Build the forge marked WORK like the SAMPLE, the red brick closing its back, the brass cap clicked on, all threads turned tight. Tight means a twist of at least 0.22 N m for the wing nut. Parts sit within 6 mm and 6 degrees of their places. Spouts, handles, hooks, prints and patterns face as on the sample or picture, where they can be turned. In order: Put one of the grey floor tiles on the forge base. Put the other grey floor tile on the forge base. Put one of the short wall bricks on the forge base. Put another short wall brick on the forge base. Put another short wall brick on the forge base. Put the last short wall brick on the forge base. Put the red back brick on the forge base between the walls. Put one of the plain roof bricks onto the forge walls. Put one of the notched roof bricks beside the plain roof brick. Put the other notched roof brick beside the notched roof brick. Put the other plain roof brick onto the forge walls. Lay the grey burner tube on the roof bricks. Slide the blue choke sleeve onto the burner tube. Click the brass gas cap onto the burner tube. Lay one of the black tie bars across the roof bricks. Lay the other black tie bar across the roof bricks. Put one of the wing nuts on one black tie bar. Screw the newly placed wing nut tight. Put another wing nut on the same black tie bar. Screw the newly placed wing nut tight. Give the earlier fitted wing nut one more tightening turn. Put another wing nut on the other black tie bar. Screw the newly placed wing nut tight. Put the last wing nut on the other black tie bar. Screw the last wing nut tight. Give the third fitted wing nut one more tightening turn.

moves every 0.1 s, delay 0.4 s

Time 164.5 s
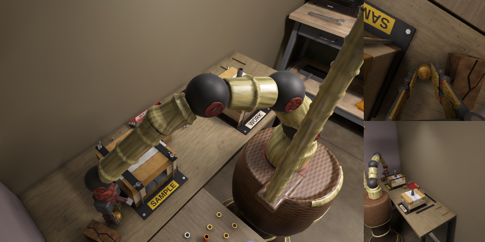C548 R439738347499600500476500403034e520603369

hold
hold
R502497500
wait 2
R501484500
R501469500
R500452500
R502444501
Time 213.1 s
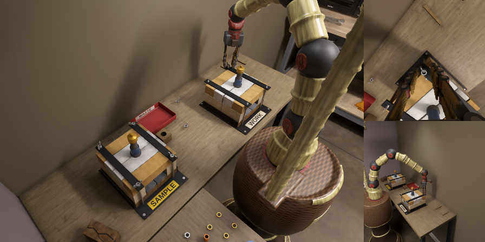C548 R567698540500600501600500503028e590573454

R500498498500525500482
R500498498500550500500
R500498498500562500500
R500498499500563500500
R499498499500563500500
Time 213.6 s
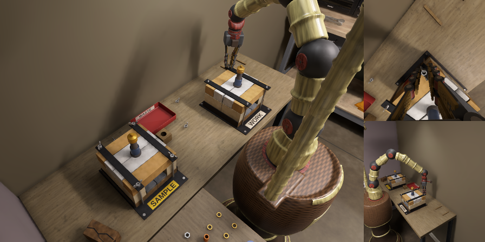C548 R567699540500600501600500503018e590573454

R500498499500563500500
R500498499500563500500
R500497499500563501500
R499497499500563501500
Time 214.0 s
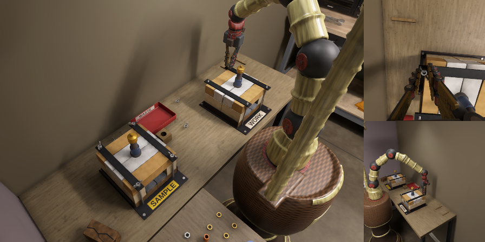C548 R567699540500600501573501432016e590573454

R499497500500563500500
R499497500500563500500
R499497500500563501500
R500497501501563501500
